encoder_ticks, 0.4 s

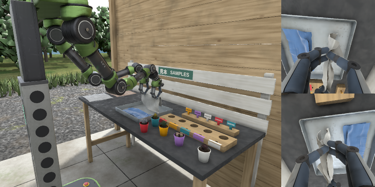R joints -15 30 77 -11 -69 -164, 696 -80 934, 0 0 -100, -100 1 0, 0, tips 0 -6 142, 12 6 144, -12 7 144. L joints -14 31 77 -9 -68 -166, 699 81 934, 0 0 -100, 100 -2 0, 0, tips 0 6 142, 12 -5 144, -12 -5 144. Torso joints 654. Base. Camera -211 -1118 1320, 57 78 -25, 81 -59 -1
1881,2393,2929,1926,1264,181,0,0,-6,142,12,6,144,-12,7,144,1886,2397,2922,1945,1271,155,0,0,6,142,12,-5,144,-12,-5,144,654,0,0,2048

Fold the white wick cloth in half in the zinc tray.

1872,2354,3052,1929,1180,166,0,0,15,129,12,-11,135,-12,-11,135,1874,2354,3050,1933,1183,163,0,0,-15,129,12,11,135,-12,11,135,654,0,0,2048
